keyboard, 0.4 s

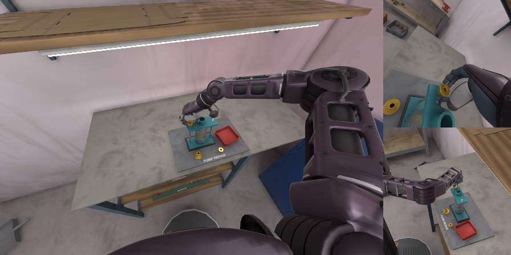R -6 431 368, 1 100 0, -99 1 14, 32, tips 14 17 104, 20 62 105, 6 61 105, -8 35 49, -18 34 44. Base. Head -7 52. Camera 1522, 0 78 62, 100 0 0

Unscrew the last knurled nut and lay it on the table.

> s1 e25 x1 thumb 0 2 1 index 0 -3 0 ring 0 -1 5 little 1 -1 2
